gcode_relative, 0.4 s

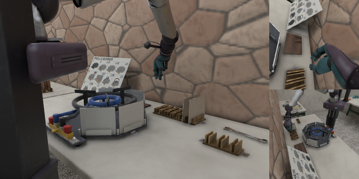R 653 -268 1004, 1 0 -100, 91 41 1, 15, tips 15 32 124, 23 62 126, 6 62 125, -10 40 66, -22 39 59. Base. Camera -470 -367 1189, 96 20 -22, 20 -98 -2

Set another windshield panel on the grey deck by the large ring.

G91 G1 X-70.5 Y-85.8 Z-3.2 A-0.1 B0.7 C16.9 S15.3
